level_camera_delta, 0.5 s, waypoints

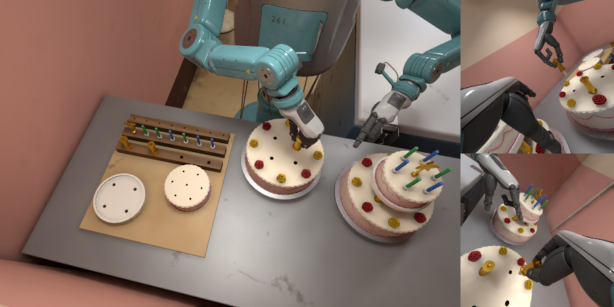R 175 610 346, 0 100 1, 71 1 -70, 5, tips 15 32 124, 16 59 126, 7 45 62. L 354 649 384, -35 88 -32, 52 47 72, 71, tips 15 12 123, 15 -104 124, 6 -44 75. Base. Camera 842, 0 89 45, 100 0 0

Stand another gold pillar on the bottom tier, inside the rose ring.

R515551497500500500496t501512496i502488496m500499501 L500500500500500500501t500500500i500498500m500500500 B500500500
